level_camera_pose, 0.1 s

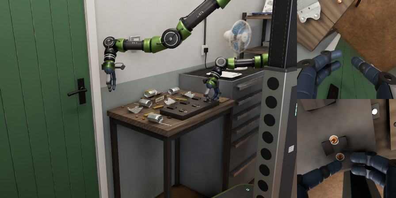R 387 521 1722, 0 100 -1, 81 0 58, 13, tips 0 -16 130, 12 15 131, -12 14 131. L -215 375 1525, 1 100 0, -11 0 -99, 17, tips 0 17 146, 12 -17 147, -12 -17 147. Base. Camera 558, -1 28 96, 100 2 0
R597630681500600499581500558013t500500500i500500500m500500500 L446594631501600500489500401017t500500500i500500500m500500500 B500500500

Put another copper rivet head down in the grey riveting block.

R596628680 L446594631500600500489500401017i500499500m500499500
